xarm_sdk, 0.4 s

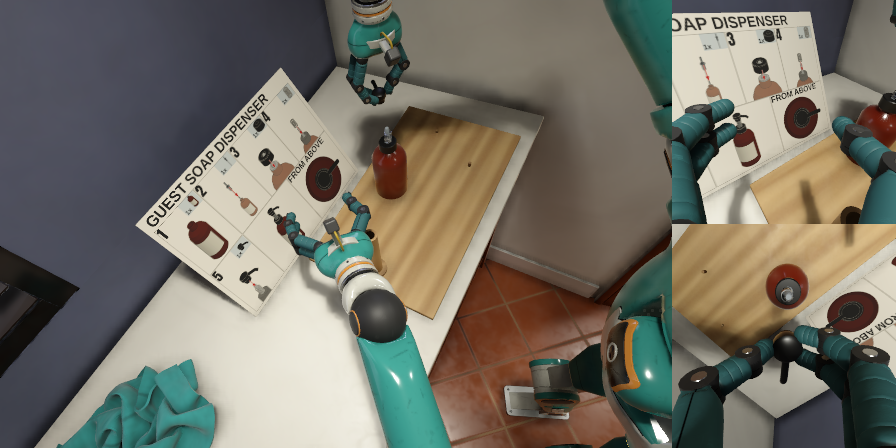R 452 -487 267, 0 0 -100, 91 41 0, 15, tips 0 -16 144, 12 17 146, -12 16 146. L 563 -270 208, 41 -88 -24, -91 -42 -1, 84, tips 0 51 145, 12 -50 147, -12 -50 147. Base. Camera 431 97 765, 16 -51 -84, -98 -3 -17
right.set_servo_cartesian([451.6, -486.9, 266.9, 179.9, 0.0, 113.9])
right.set_gripper_position(102)
right.move_thumb(0.0, -15.8, 144.5)
right.move_index(11.5, 16.8, 146.0)
right.move_middle(-11.5, 16.2, 146.2)
left.set_servo_cartesian([563.0, -269.7, 208.3, -177.3, -75.9, -67.7])
left.set_gripper_position(569)
left.move_thumb(0.0, 51.4, 145.5)
left.move_index(11.5, -50.2, 146.5)
left.move_middle(-11.5, -50.1, 146.6)
base.move(0.0, 0.0, 0.0)

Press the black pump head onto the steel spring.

right.set_servo_cartesian([462.6, -464.0, 243.3, 179.8, 0.2, 161.4])
right.set_gripper_position(5)
right.move_thumb(0.0, 8.5, 131.8)
right.move_index(11.5, -2.6, 137.6)
right.move_middle(-11.5, -3.3, 137.6)
left.set_servo_cartesian([563.0, -269.8, 208.2, -177.3, -75.9, -67.7])
left.set_gripper_position(576)
left.move_thumb(0.0, 52.4, 145.4)
left.move_index(11.5, -51.1, 146.5)
left.move_middle(-11.5, -51.1, 146.5)
base.move(-0.2, 0.1, 0.0)
